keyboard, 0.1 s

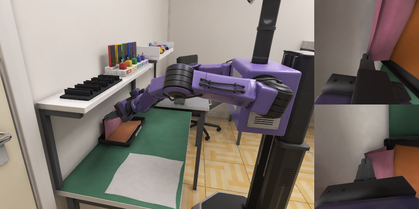R -193 403 1087, -88 44 19, 43 90 -9, 2. L -238 404 880, -88 44 19, 43 90 -9, 2. Base. Camera 1254, 1 35 94, 100 -2 0

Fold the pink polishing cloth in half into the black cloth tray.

R> d2 f4 l1 x2 L> d3 f4 s1 l1 x2
